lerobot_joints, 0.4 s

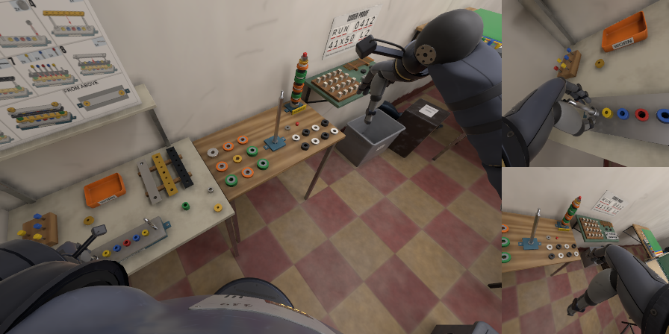R joints 66 38 -46 103 -133 97 -136, 600 -197 1188, 0 0 -100, 100 0 0, 96, tips 15 -12 123, 21 106 124, 4 106 125, -13 107 122, -28 104 102. L joints -49 5 38 125 0 -59 56, 157 517 861, 3 3 -100, -30 -95 -4, 28, tips 15 -26 124, 24 -69 126, 6 -68 125, -10 -40 63, -22 -40 56. Torso joints 820. Base. Camera 121 13 1520, 57 10 -82, 18 -98 0
{"right_j1.pos": 66.4, "right_j2.pos": 37.9, "right_j3.pos": -45.7, "right_j4.pos": 103.0, "right_j5.pos": -133.1, "right_j6.pos": 96.6, "right_j7.pos": -136.1, "right_grip.pos": 100, "right_thumb_x.pos": 15.0, "right_thumb_y.pos": -12.0, "right_thumb_z.pos": 123.1, "right_index_x.pos": 21.1, "right_index_y.pos": 105.7, "right_index_z.pos": 124.2, "right_middle_x.pos": 4.0, "right_middle_y.pos": 106.3, "right_middle_z.pos": 125.3, "right_ring_x.pos": -12.5, "right_ring_y.pos": 106.7, "right_ring_z.pos": 121.6, "right_little_x.pos": -28.1, "right_little_y.pos": 104.4, "right_little_z.pos": 102.2, "left_j1.pos": -48.5, "left_j2.pos": 5.4, "left_j3.pos": 38.0, "left_j4.pos": 125.0, "left_j5.pos": 0.0, "left_j6.pos": -59.5, "left_j7.pos": 55.8, "left_grip.pos": 29, "left_thumb_x.pos": 14.9, "left_thumb_y.pos": -25.7, "left_thumb_z.pos": 124.2, "left_index_x.pos": 23.6, "left_index_y.pos": -68.6, "left_index_z.pos": 125.7, "left_middle_x.pos": 6.2, "left_middle_y.pos": -68.4, "left_middle_z.pos": 125.0, "left_ring_x.pos": -10.3, "left_ring_y.pos": -40.1, "left_ring_z.pos": 63.0, "left_little_x.pos": -22.1, "left_little_y.pos": -39.8, "left_little_z.pos": 56.5, "t1.pos": 819.6, "forward.pos": 0.0, "left.pos": 0.0, "turn_left.pos": 0.0}

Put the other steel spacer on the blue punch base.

{"right_j1.pos": 66.4, "right_j2.pos": 37.8, "right_j3.pos": -45.8, "right_j4.pos": 102.9, "right_j5.pos": -133.1, "right_j6.pos": 96.6, "right_j7.pos": -136.2, "right_grip.pos": 100, "right_thumb_x.pos": 14.9, "right_thumb_y.pos": -12.0, "right_thumb_z.pos": 123.1, "right_index_x.pos": 21.1, "right_index_y.pos": 105.6, "right_index_z.pos": 124.3, "right_middle_x.pos": 3.9, "right_middle_y.pos": 106.3, "right_middle_z.pos": 125.3, "right_ring_x.pos": -12.6, "right_ring_y.pos": 106.7, "right_ring_z.pos": 121.6, "right_little_x.pos": -28.2, "right_little_y.pos": 104.3, "right_little_z.pos": 102.2, "left_j1.pos": -44.7, "left_j2.pos": 11.8, "left_j3.pos": 37.7, "left_j4.pos": 130.1, "left_j5.pos": 1.6, "left_j6.pos": -71.4, "left_j7.pos": 57.7, "left_grip.pos": 34, "left_thumb_x.pos": 15.0, "left_thumb_y.pos": -23.3, "left_thumb_z.pos": 124.2, "left_index_x.pos": 23.6, "left_index_y.pos": -70.5, "left_index_z.pos": 125.7, "left_middle_x.pos": 6.2, "left_middle_y.pos": -70.4, "left_middle_z.pos": 125.0, "left_ring_x.pos": -10.3, "left_ring_y.pos": -40.3, "left_ring_z.pos": 65.4, "left_little_x.pos": -21.2, "left_little_y.pos": -39.7, "left_little_z.pos": 59.0, "t1.pos": 819.6, "forward.pos": 0.0, "left.pos": 0.0, "turn_left.pos": 0.0}
